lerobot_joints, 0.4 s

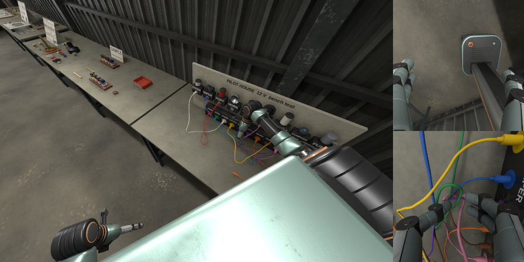R joints 4 43 85 42 -90 54, 429 -495 102, 0 0 -100, 53 -85 0, 20, tips 0 -19 145, 12 18 147, -12 19 146. L joints -33 7 139 7 -105 91, 232 246 132, 0 -1 -100, -9 -100 1, 126, tips 0 75 145, 12 -74 147, -12 -74 147. Torso joints 906. Base. Head -26 53. Camera 118 -34 798, 54 -26 -80, -44 -90 0
{"right_j1.pos": 3.7, "right_j2.pos": 42.5, "right_j3.pos": 84.5, "right_j4.pos": 42.4, "right_j5.pos": -89.8, "right_j6.pos": 54.1, "right_grip.pos": 16, "right_thumb_x.pos": 0.0, "right_thumb_y.pos": -19.1, "right_thumb_z.pos": 145.2, "right_index_x.pos": 11.5, "right_index_y.pos": 17.6, "right_index_z.pos": 146.5, "right_middle_x.pos": -11.5, "right_middle_y.pos": 18.5, "right_middle_z.pos": 146.5, "left_j1.pos": -33.2, "left_j2.pos": 7.2, "left_j3.pos": 138.6, "left_j4.pos": 7.0, "left_j5.pos": -105.2, "left_j6.pos": 90.8, "left_grip.pos": 100, "left_thumb_x.pos": 0.0, "left_thumb_y.pos": 75.1, "left_thumb_z.pos": 145.4, "left_index_x.pos": 11.5, "left_index_y.pos": -74.1, "left_index_z.pos": 146.5, "left_middle_x.pos": -11.5, "left_middle_y.pos": -74.1, "left_middle_z.pos": 146.5, "t1.pos": 905.6, "forward.pos": 0.0, "left.pos": 0.0, "turn_left.pos": 0.0, "pan.pos": -25.8, "tilt.pos": 53.4}

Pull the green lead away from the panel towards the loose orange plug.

{"right_j1.pos": 3.9, "right_j2.pos": 40.0, "right_j3.pos": 80.1, "right_j4.pos": 39.9, "right_j5.pos": -86.2, "right_j6.pos": 51.4, "right_grip.pos": 16, "right_thumb_x.pos": 0.0, "right_thumb_y.pos": -19.2, "right_thumb_z.pos": 145.1, "right_index_x.pos": 11.5, "right_index_y.pos": 18.1, "right_index_z.pos": 147.2, "right_middle_x.pos": -11.5, "right_middle_y.pos": 18.3, "right_middle_z.pos": 146.9, "left_j1.pos": -33.2, "left_j2.pos": 7.2, "left_j3.pos": 138.6, "left_j4.pos": 7.0, "left_j5.pos": -105.2, "left_j6.pos": 90.8, "left_grip.pos": 100, "left_thumb_x.pos": 0.0, "left_thumb_y.pos": 75.2, "left_thumb_z.pos": 145.4, "left_index_x.pos": 11.5, "left_index_y.pos": -74.1, "left_index_z.pos": 146.5, "left_middle_x.pos": -11.5, "left_middle_y.pos": -74.1, "left_middle_z.pos": 146.5, "t1.pos": 905.7, "forward.pos": 0.2, "left.pos": 0.1, "turn_left.pos": 0.0, "pan.pos": -25.8, "tilt.pos": 53.3}
